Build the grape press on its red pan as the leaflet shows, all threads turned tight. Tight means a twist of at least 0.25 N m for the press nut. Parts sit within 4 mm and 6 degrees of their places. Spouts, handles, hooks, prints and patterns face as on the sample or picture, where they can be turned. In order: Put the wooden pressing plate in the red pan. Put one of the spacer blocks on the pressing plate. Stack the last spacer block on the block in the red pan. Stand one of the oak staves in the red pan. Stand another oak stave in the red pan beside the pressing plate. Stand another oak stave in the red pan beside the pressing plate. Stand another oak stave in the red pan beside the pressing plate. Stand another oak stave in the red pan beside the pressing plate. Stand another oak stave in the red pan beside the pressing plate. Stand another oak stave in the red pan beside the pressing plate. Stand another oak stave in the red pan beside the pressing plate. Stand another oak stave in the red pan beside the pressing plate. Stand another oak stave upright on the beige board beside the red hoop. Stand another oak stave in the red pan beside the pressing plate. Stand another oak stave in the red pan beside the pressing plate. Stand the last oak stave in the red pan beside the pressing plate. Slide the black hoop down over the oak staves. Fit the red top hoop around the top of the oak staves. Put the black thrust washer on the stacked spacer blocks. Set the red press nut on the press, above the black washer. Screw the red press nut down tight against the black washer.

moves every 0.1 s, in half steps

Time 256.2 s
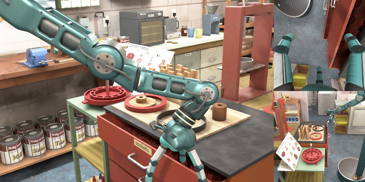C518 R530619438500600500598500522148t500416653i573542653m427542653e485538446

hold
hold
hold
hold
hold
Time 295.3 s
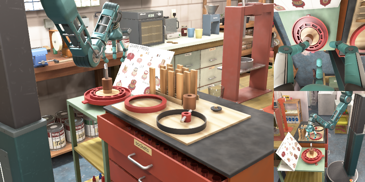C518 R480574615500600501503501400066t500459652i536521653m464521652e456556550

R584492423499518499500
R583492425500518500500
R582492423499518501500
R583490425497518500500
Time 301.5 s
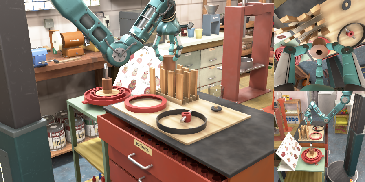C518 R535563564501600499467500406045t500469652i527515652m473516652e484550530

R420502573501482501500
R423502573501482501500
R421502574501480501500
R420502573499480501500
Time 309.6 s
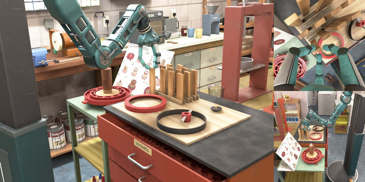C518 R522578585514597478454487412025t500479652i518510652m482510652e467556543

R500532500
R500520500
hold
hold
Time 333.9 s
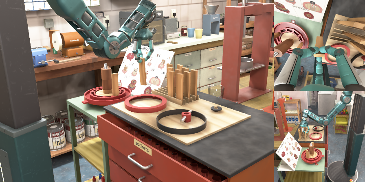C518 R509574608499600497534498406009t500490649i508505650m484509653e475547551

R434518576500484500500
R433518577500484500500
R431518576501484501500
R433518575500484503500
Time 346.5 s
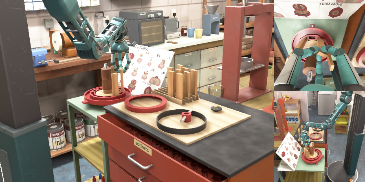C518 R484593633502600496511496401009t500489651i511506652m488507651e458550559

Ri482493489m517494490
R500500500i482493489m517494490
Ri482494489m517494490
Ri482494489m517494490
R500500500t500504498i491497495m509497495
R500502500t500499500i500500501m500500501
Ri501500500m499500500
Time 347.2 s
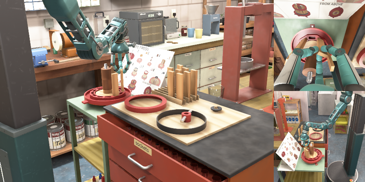C518 R484593633502600496511496401011t500488651i513507653m487508652e458550559

Rt500498500i501501500m499501500
Rt500498500i501501499m499501499
Rt500497500i502501500m498501500
R500490500t500492500i507504500m493504500
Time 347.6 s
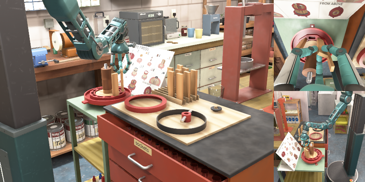C518 R484594633502600496511496401015t500486651i514508652m485508651e458550559

R500472500t500492501
R507450493m496502501
R518436481
R536442459501500501500t500499500
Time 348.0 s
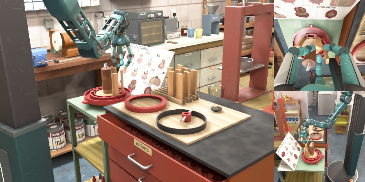C518 R486584631503600496511496401029t500478652i520512652m480512652e460549560

R557462438t500499500
R569478424
R572482419500502500500
R572482419
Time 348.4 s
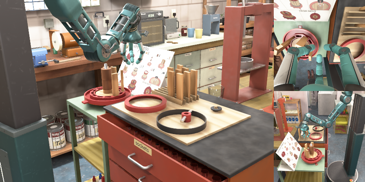C518 R501577613502600498511498401030t500477652i520512652m480512653e466551553

R572484421501500501500
R570484423
R572482421
R572482421
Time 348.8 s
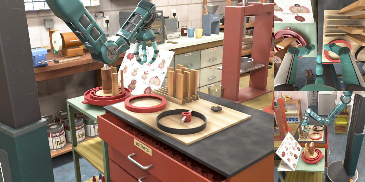C518 R517573597501600499511499401030t500477652i520512652m480512653e474551545

R572482421
R570482420
R572482421501500501500
R570486423
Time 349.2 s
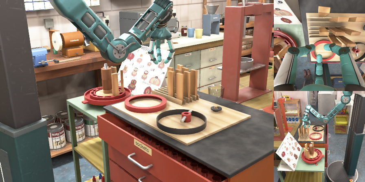C518 R532570580501600500511500401030t500477652i520512652m480512653e483549538

R567494425
R552508442500502500500
R528526469
R509528489500500500500
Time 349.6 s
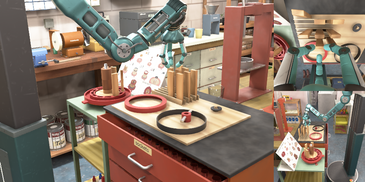C518 R541573569500600500510500401030t500477652i520512652m480512653e489547532

hold
hold
R500500500
hold
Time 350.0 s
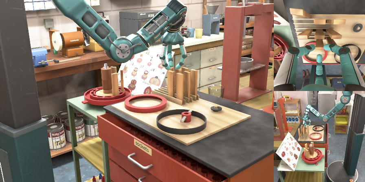C518 R541574569500600500511500401030t500477652i520512652m480512653e489547531

R501508499
R500522500
R499532501
R499534501
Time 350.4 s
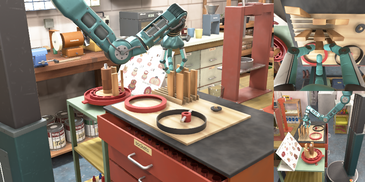C518 R541579569500600500511500401030t500477652i520512652m480512653e487548531

R500526500
R500514500
hold
R500500500
hold
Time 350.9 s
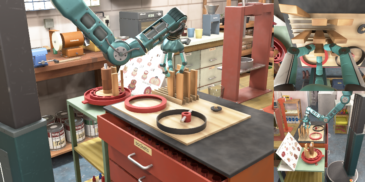C518 R541581569500600500510500401030t500477652i520512652m480512653e486549530

Rt500504500i496498500m505497500
hold
Rt500505500i496498500m505497500
Rt500505500i496498500m505497500
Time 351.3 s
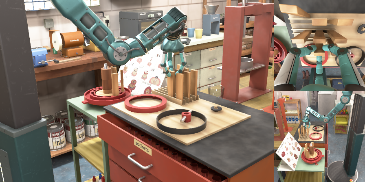C518 R541581569500600500510500401021t500481652i517510652m484509653e486549530

Ri496498500m505497500
Rt500501500i499500500m502499499
Rt500504497i494496496m508495495
Rt500509495i488493493m514492491
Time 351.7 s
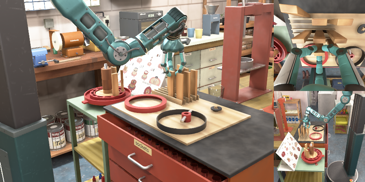C518 R541581569500600500510500401016t500484652i514508652m485508653e486549530

Rt500512494i484491491m518490489
Ri487493493
R500490500
R500474500
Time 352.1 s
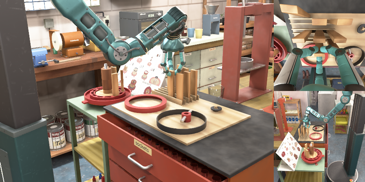C518 R541580569500600500510500401011t500488650i510506650m485509653e486549530

R500452503
R497432508
R485440528499500501500
R465474559
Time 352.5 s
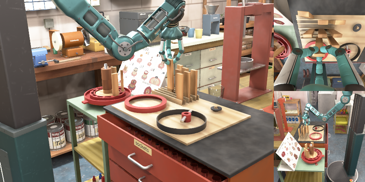C518 R539568573500600499510499401010t500488650i510506650m485509653e490546533

R448502582
R442512591
R443514589500500503500
R445514588
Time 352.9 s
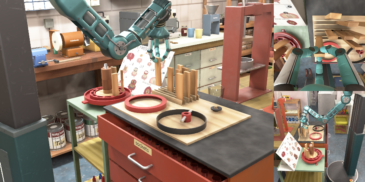C518 R529570590499600499510499401010t500488650i510506650m485509653e484547542

R446512587
R446512587500500500500
R445512588
R445512588499500501500
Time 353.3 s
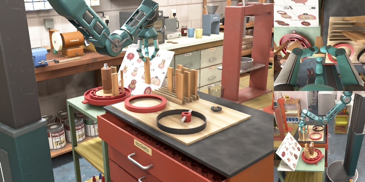C518 R515574611498600498510498401010t500488650i510506650m485509653e478546552

R445512588
R445512588
R446514587501500501500
R446512587
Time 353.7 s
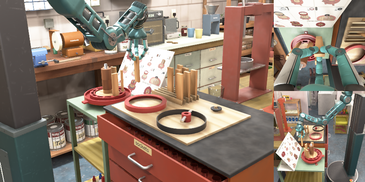C518 R505576628497600497510497401010t500488650i510506650m485509653e472541562

R444512584
R439514582500500500500
R434520555
R429528511501500501500
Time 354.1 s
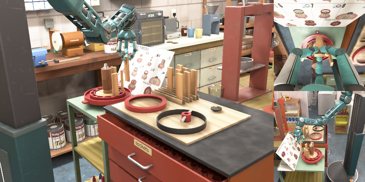C518 R490580644497600496510497401010t500489650i510506650m485509653e466536571

R439534480
R462532475
R484522485
R496512496
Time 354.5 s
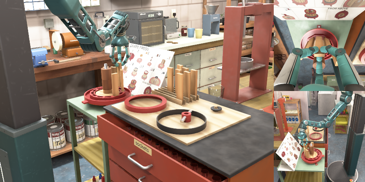C518 R483586640496600497510498401010t500489650i510506650m485509653e461544566

hold
R499502501499500501500
hold
hold
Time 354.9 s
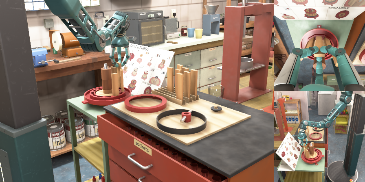C518 R482587641496600497510497401010t500489650i510506650m485509653e461544566

hold
hold
hold
hold
